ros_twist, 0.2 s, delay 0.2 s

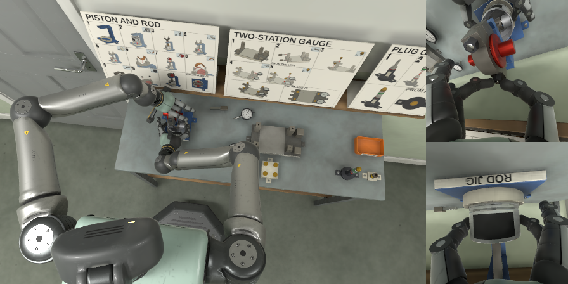R 561 59 57, 87 0 -50, 0 100 0, 77, tips 0 -52 145, 23 78 145, 0 43 145, -23 77 145. L 600 54 216, 29 -25 -92, 51 86 -7, 8, tips 0 14 130, 23 -78 145, 0 -12 131, -23 -84 143. Base. Camera 156 -157 1307, 27 3 -96, 12 -99 0

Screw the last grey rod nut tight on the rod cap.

right_twist: {linear: {x: 0.000, y: 0.000, z: 0.000}, angular: {x: 0.00, y: 0.00, z: 0.00}}
right_gripper: {position: 0.062}
right_thumb: {thumb_x: 0.000, thumb_y: -0.004, thumb_z: 0.005}
right_index: {index_x: 0.000, index_y: 0.000, index_z: 0.000}
right_middle: {middle_x: 0.000, middle_y: 0.000, middle_z: 0.000}
right_ring: {ring_x: 0.000, ring_y: 0.000, ring_z: 0.000}
left_twist: {linear: {x: 0.000, y: 0.000, z: 0.000}, angular: {x: 0.00, y: 0.00, z: 0.00}}
left_gripper: {position: 0.010}
left_thumb: {thumb_x: 0.000, thumb_y: 0.000, thumb_z: 0.000}
left_index: {index_x: 0.000, index_y: 0.000, index_z: 0.000}
left_middle: {middle_x: 0.000, middle_y: -0.005, middle_z: -0.005}
left_ring: {ring_x: 0.000, ring_y: 0.000, ring_z: 0.000}
cmd_vel: {linear: {x: 0.000, y: 0.000}, angular: {z: 0.00}}
